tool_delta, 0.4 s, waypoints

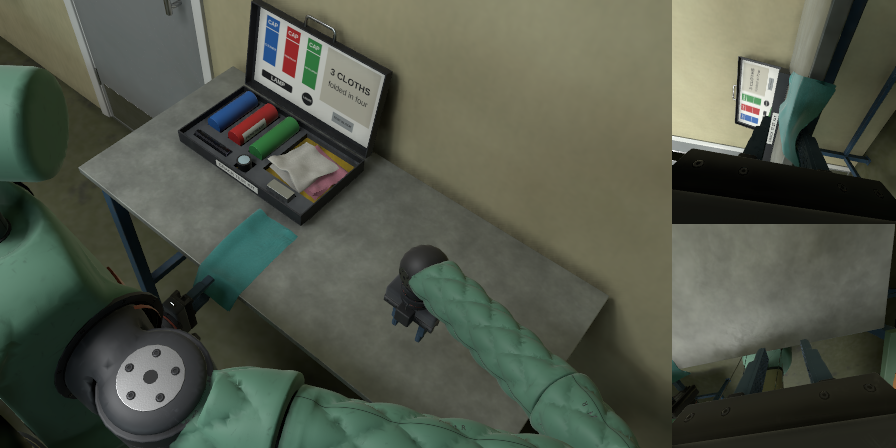R 183 1117 606, -1 100 0, 77 1 -64, 46. L -260 1300 807, 60 0 80, 0 100 0, 36. Base. Camera 1317, 3 79 61, 100 -3 0

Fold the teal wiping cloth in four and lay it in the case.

R500500500 L501505500501500500490 B500500500
